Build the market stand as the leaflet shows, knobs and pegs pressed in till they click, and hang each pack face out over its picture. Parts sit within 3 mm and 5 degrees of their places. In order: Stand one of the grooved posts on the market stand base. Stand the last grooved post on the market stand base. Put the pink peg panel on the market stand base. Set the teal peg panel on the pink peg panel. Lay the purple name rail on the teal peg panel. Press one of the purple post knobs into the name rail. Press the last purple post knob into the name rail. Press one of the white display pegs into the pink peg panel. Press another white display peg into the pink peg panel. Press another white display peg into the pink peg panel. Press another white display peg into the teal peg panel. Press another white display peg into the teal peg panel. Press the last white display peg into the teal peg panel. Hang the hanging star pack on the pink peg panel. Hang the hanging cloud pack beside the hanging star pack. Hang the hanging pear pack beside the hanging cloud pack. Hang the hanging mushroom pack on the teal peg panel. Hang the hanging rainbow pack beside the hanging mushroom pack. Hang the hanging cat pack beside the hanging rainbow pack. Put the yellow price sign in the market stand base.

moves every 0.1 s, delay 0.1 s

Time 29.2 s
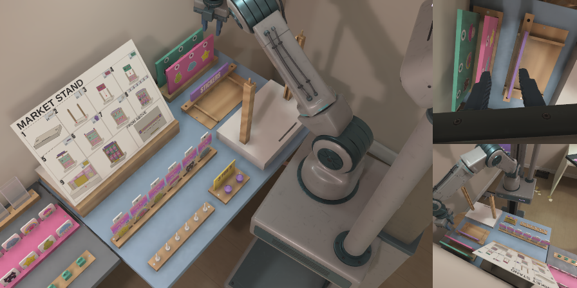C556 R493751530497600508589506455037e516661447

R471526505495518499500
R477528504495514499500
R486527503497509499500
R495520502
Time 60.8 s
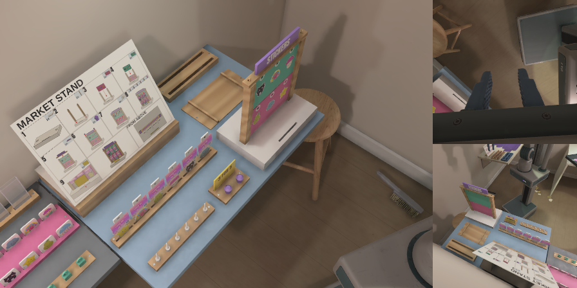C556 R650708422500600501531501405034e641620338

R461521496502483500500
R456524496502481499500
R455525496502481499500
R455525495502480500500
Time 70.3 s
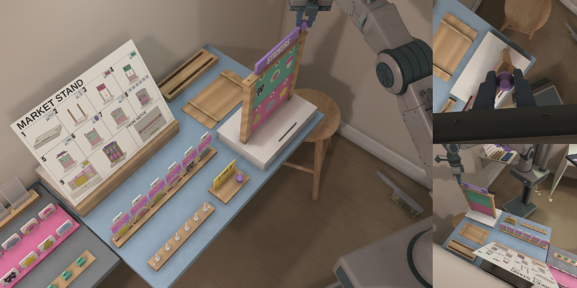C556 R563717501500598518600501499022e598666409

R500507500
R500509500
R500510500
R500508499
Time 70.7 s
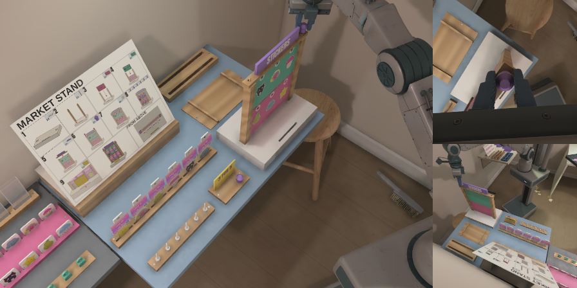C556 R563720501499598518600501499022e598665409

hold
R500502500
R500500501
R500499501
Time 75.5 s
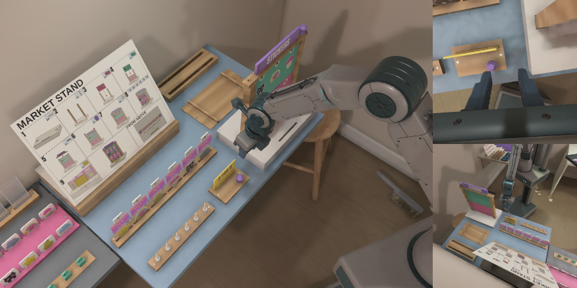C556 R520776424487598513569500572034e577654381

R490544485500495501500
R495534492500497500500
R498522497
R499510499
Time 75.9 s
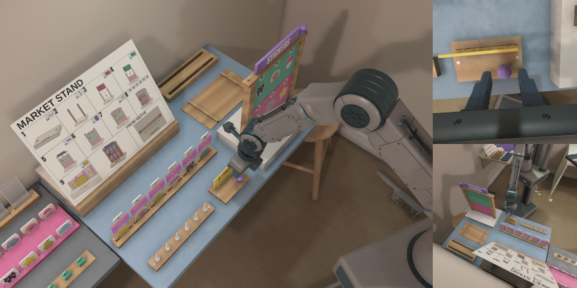C556 R517791420486598512565500576034e570663383

hold
hold
hold
hold
hold
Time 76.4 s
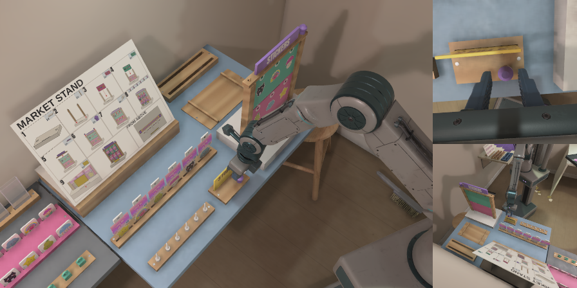C556 R517792420486598512565500576034e570663383

R500509501
R500518501
R501523501
R500520500
R500513500
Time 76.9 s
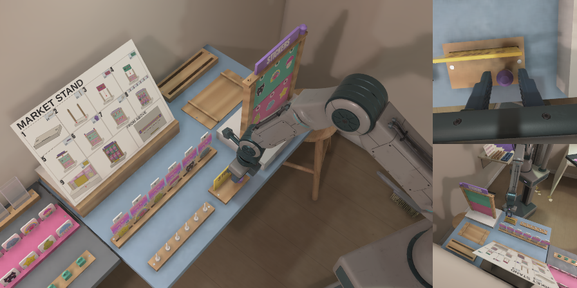C556 R517798420486598512565500576034e567669384

hold
R500500500
hold
hold
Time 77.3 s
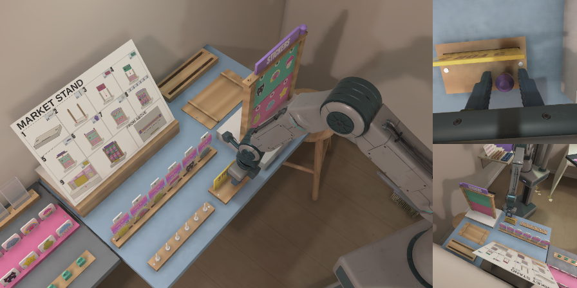C556 R517801420486598512565500576034e566670385

R500500500499500500466
hold
R501500500500500500500
hold
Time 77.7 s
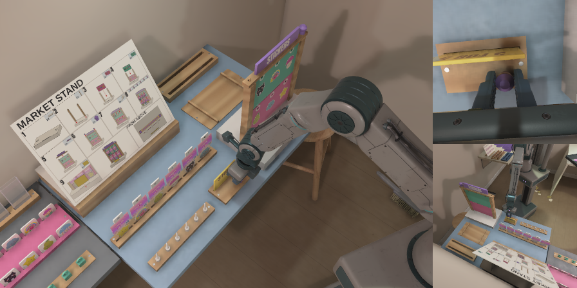C556 R517801420486598511565501576023e567670385

R500493500
R500483501
R500468501500499500500
R502455502500497500500
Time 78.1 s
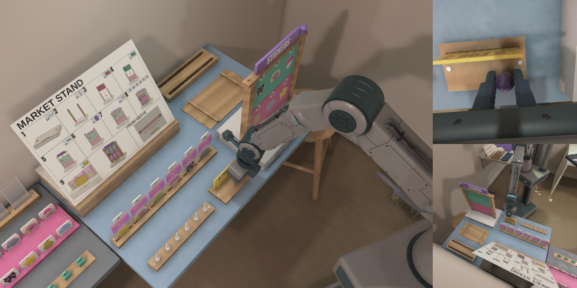C556 R517796420486598512565500576022e569665384

R503445505500494500500
R505442509500490500500
R506443512499487500500
R507443514499485500500
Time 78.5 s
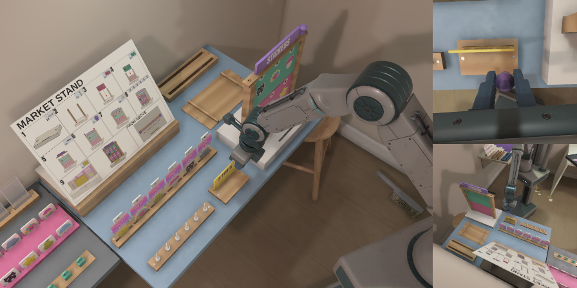C556 R518775422484598511557500582022e581652383

R508443514500485500500
R507443514500485500500
R507443513500485499500
R507443515500484499500
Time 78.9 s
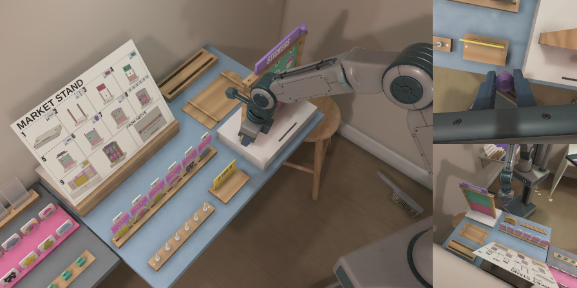C556 R521751428482598507538500592022e593643383

R506444516500484500500
R506444517500484500500
R504446520500483500500
R502447524500482500500
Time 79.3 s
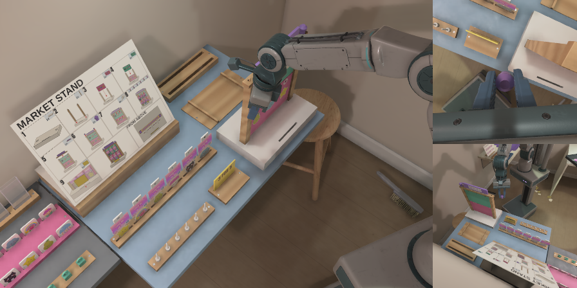C556 R524728435482598503517500599022e601639383

R498456530499481500500
R492470537499481500500
R490490535500484500500
R491509525500490500500
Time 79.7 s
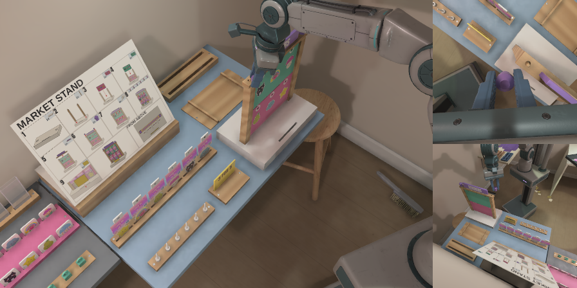C556 R523712447482598498490500600022e599647392

R495515512501495500500
R498510504
hold
hold
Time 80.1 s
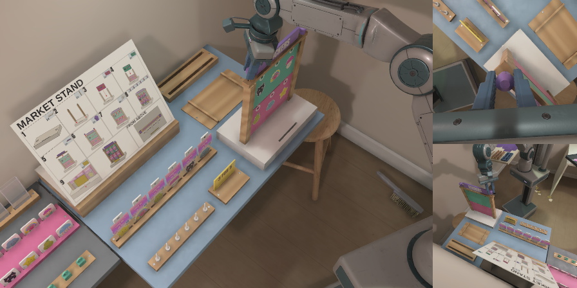C556 R521716452482598497483500599022e597650395

hold
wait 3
R500501500
hold
hold
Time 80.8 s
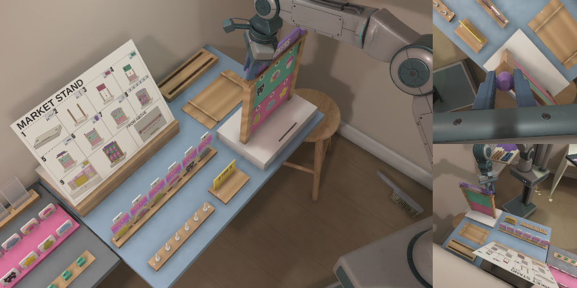C556 R521717452482598498484499599022e597650395

hold
R501501500
R502504500499501501500
R502506500
R501508500
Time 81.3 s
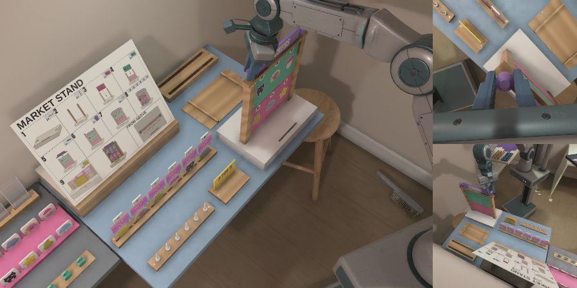C556 R521718452481598497485500599022e598650395

R499509500
R499511500
R500508500
hold
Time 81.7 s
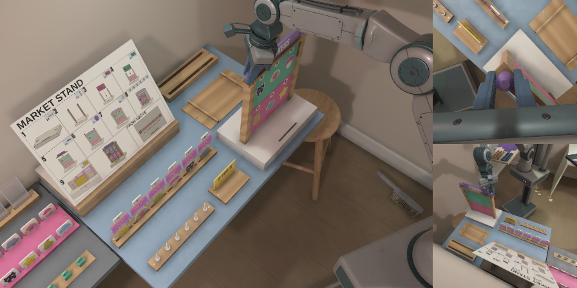C556 R521721452481598497485500599022e598651396

R500502500
R500500500
R500499500
hold
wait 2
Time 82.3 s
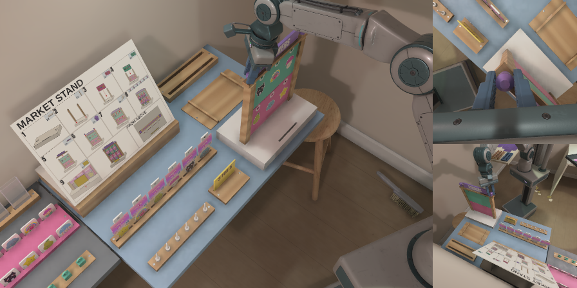C556 R521721452481598497485500599022e598651396

hold
R500498499
hold
hold
R500499500500500500512
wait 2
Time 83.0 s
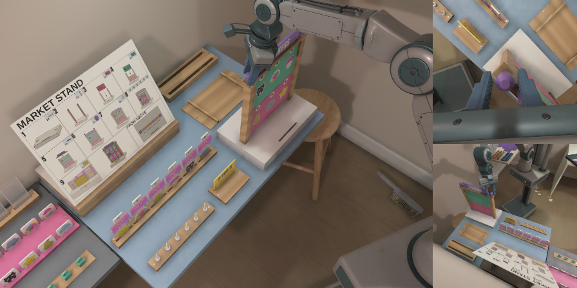C556 R521720452481598497484500599034e597650395

R501500500
R501494500
R500483499
R491478495500501500500
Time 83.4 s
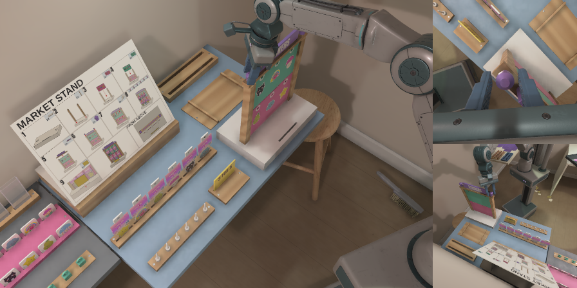C556 R521718452481598497484500599034e598650395

R476481488500503500500
R465496480500506499500
R461513473499509498500
R466527468499511497500
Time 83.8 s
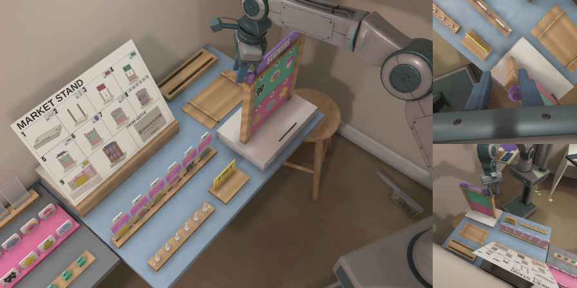C556 R509715445482598498492501600034e590653392

R474536466499513497500
R481541465500515497500
R485544465500515497500
R488544465499515497500
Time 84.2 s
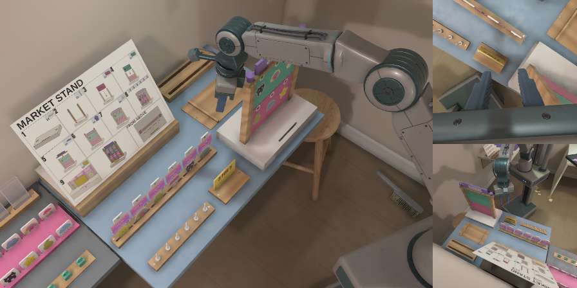C556 R500731431487599500512502599034e582654387

R490545466499515497500
R491546466499516497500
R492546466499515497500
R492546465499515497500
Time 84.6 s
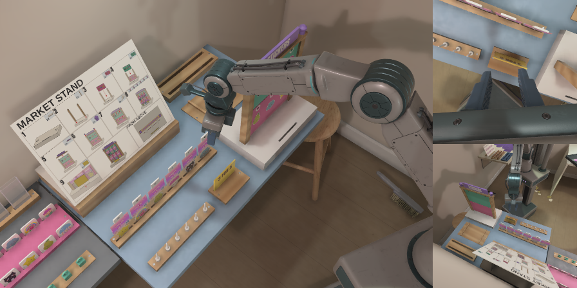C556 R496750417491600501533502594034e575656381

R493546466499515497500
R493546465499516497500
R492546465499516497500
R493546467500515497500
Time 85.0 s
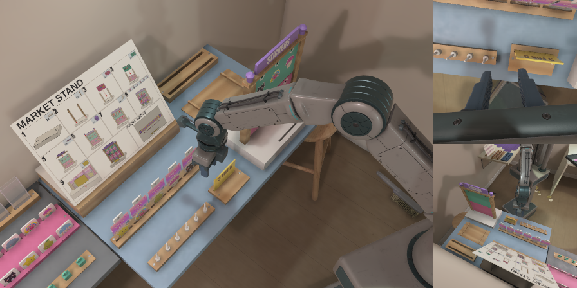C556 R493769403496600500553502585034e565663375

R494546470500513497500
R495542477500510498500
R497534488
R499522495499502500500
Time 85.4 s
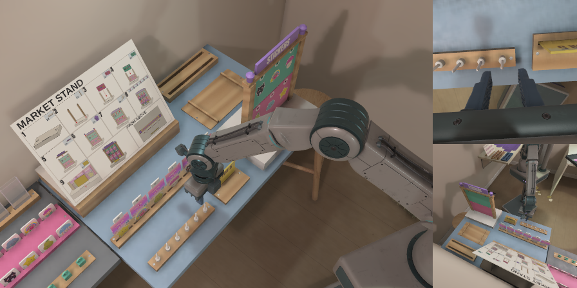C556 R491786393499600501564500577034e557672371

hold
hold
hold
hold
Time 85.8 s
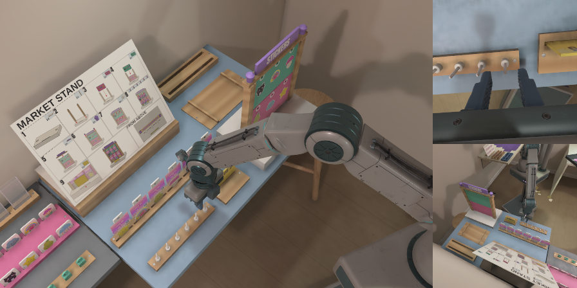C556 R491788393499600500565501576034e557673371

R500511501501500500486
R500521501
R500528500
R499524501
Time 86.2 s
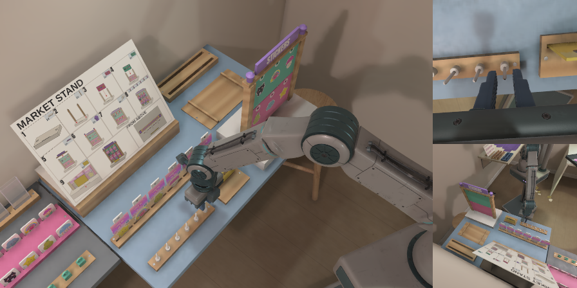C556 R491795393499600501565500576020e554677372

R500516500
hold
hold
hold
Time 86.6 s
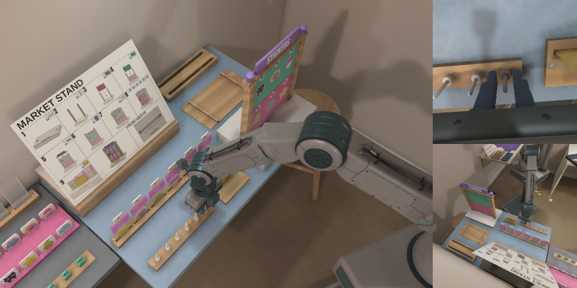C556 R491799393499600501565500576020e553680372

hold
R500500500500500500480
hold
hold
hold
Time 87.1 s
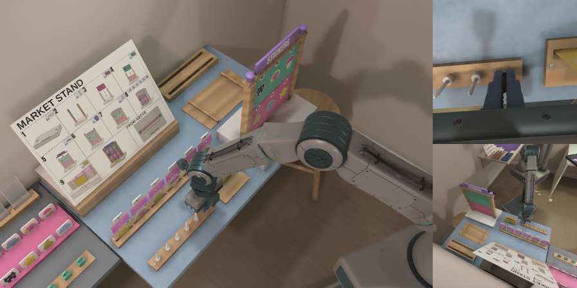C556 R491799393499600501565500576004e553680372

R500493500
R501483501
R508474507501500502500
R520472518504500505500
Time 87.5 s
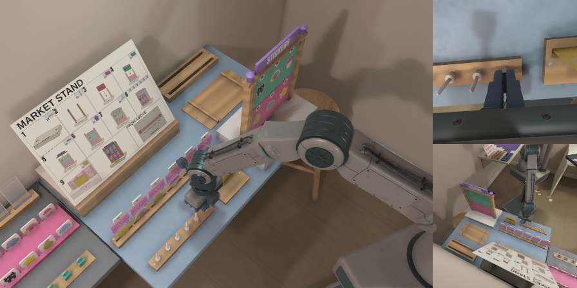C556 R491795393499600501565500576004e555676372

R532475529506501507500
R540483535508501509500
R543489538508500510500
R544491539509499510500
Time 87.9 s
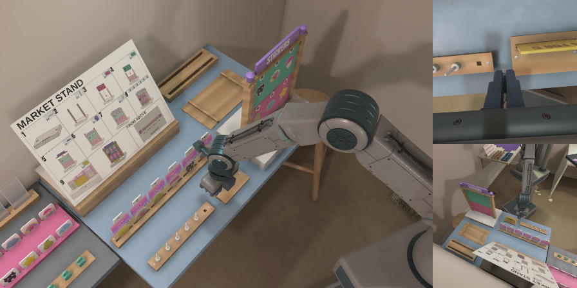C556 R504786405488599510565500576004e566661375

R543490540510500511500
R542490540510500512500
R540490542511500513500
R539489544512500514500
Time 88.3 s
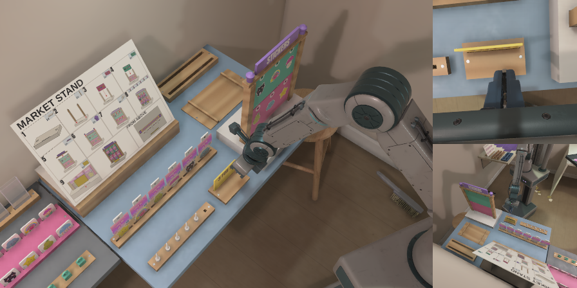C556 R521782421472593523565500576004e578652380

R536489543513500515500
R533489541513500516500
R529489540514500516500
R527489538514500516500
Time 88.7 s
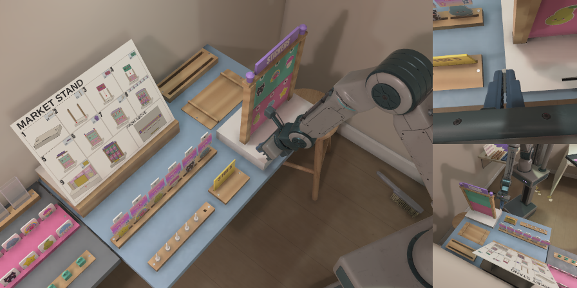C556 R536778438454580539565500576004e587651387

R524489536514501516500
R522489535513500516500
R521490534513500516500e512517526
R520489534514500516500
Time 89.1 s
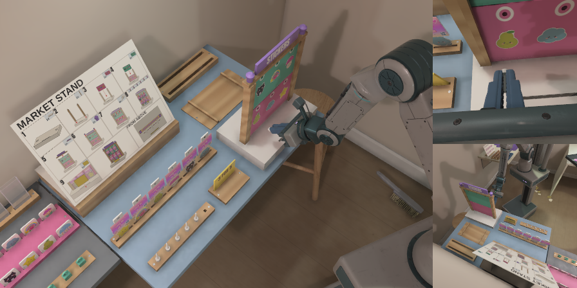C556 R546773453439560552565500576004e593655397

R519489533514500516500
R520489533514500516500
R521490532513500516500
R520489532513500516500
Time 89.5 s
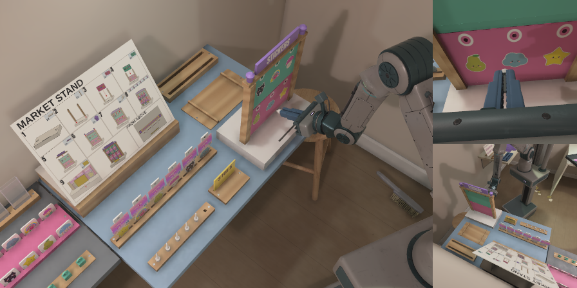C556 R554769466429534562565500576004e599665409

R519489531513500516500
R519489530513500515500
R513491528511500513500
R503493525508500509500
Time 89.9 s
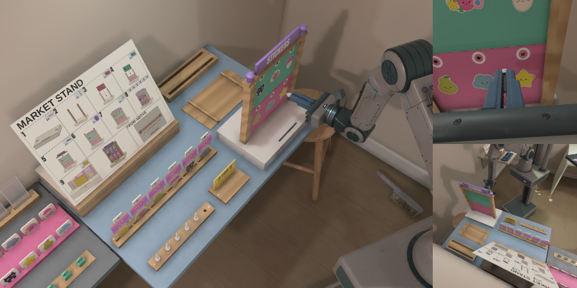C556 R562765479424507565565500576004e606676418

R496496517505500505500
R496498508
hold
hold
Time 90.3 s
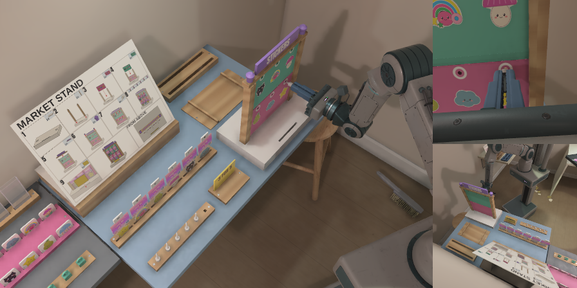C556 R561763484424498565565499576004e607680420

hold
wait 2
R500501500
hold
hold
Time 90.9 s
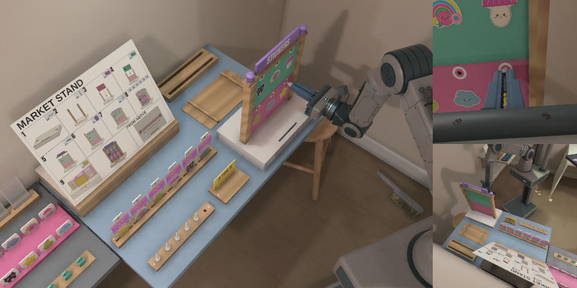C556 R561763484424498565565499576004e607680420

hold
R498500501500500501500
R497500503500501501500
R495500505
R494499505
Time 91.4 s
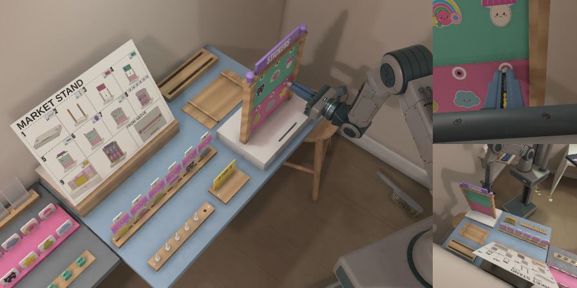C556 R561764485425498566566500575004e606680420

R493500506
R492500507
R493500506
hold
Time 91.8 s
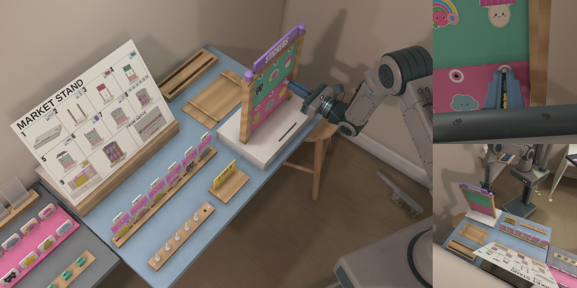C556 R558763487425498566566500575004e606681420

R500500500
R502500497
R502500497
hold
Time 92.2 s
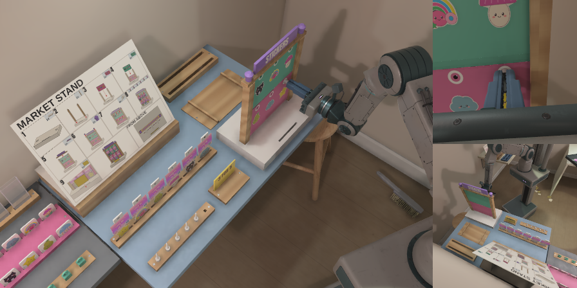C556 R559763487425498566566500575004e606681420

hold
R500500500500500500518
hold
hold
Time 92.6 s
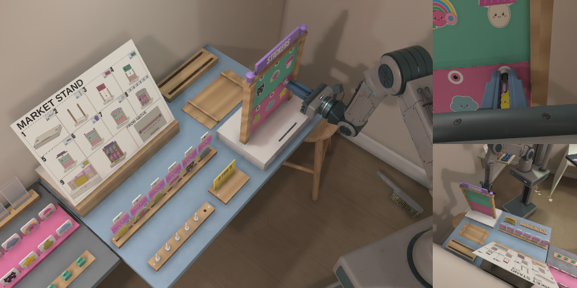C556 R559763487425498566566500575022e606681420

hold
R502500499
R509503493
R516506485
R523503473497500497500e502490496
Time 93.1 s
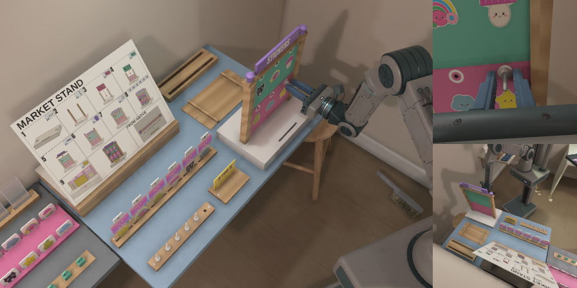C556 R561764485425498566566500575022e607681421

R524496464495500495500e503476490
R519484457492499491500e502456478
R512476455490499488500
R506471454488500486500
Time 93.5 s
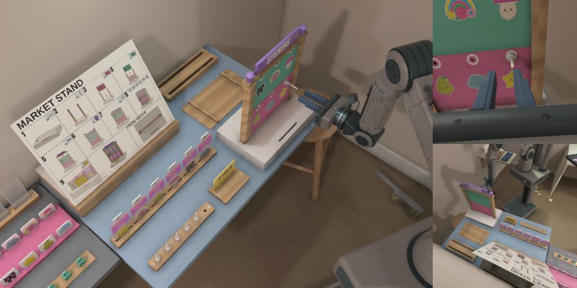C556 R569761470425510565566500575022e608666413

R501473452488500485500
R492482453487499485500
R483491454487499485500
R473499456486500485500
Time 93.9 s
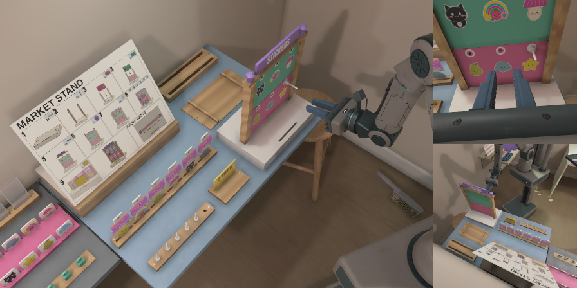C556 R568752452429536561565500576022e607644392

R467505457486500484500
R462510459487500484500
R459514462487500485500
R457516464487500486500
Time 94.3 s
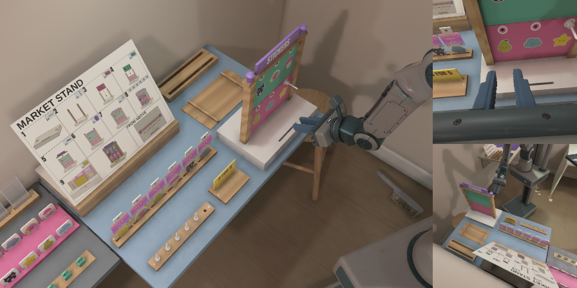C556 R554755435440560553566500575022e601636376

R457518465488500486500
R456519466489499486500
R455520467489499486500
R455520468488500487500
